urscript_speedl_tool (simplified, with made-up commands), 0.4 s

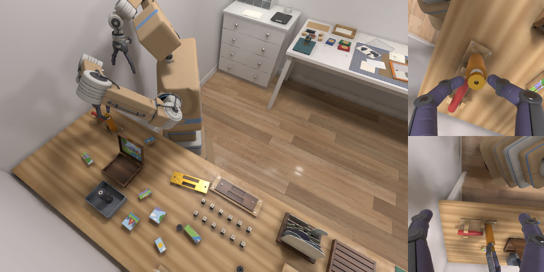R -434 701 969, -9 98 -17, 88 0 -48, 126, tips 0 -74 146, 0 74 147. L -493 802 703, 0 100 -1, -3 -1 -100, 34, tips 0 25 146, 0 -25 146. Base. Camera 945, 2 81 58, 100 -3 0

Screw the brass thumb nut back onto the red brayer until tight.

right: speedl(in_tool([0.000, 0.000, 0.000, 0.00, 0.00, 0.00]), a=5)
right: rq_move(0)
right: set_thumb([0.000, 0.000, 0.000])
right: set_index([0.000, 0.000, 0.000])
left: speedl(in_tool([-0.001, -0.002, -0.002, 0.00, 0.00, -0.32]), a=5)
left: rq_move(211)
left: set_thumb([0.000, -0.012, 0.000])
left: set_index([0.000, 0.012, 0.001])
set_base([0.000, 0.000, 0.000])
